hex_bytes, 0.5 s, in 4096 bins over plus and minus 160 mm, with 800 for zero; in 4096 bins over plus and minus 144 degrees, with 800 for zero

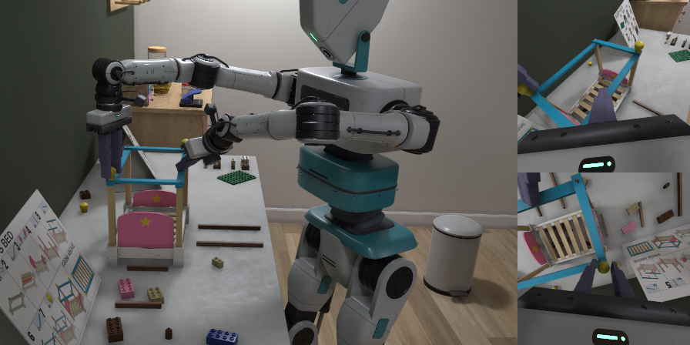R -354 499 1378, 0 100 0, -36 0 -93, 35. L -186 513 1486, -55 61 58, 72 0 69, 0. Base. Camera 772, 2 33 94, 100 -6 0

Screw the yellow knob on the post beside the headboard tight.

800800800800800800FFF800800800800800800FFF800800800
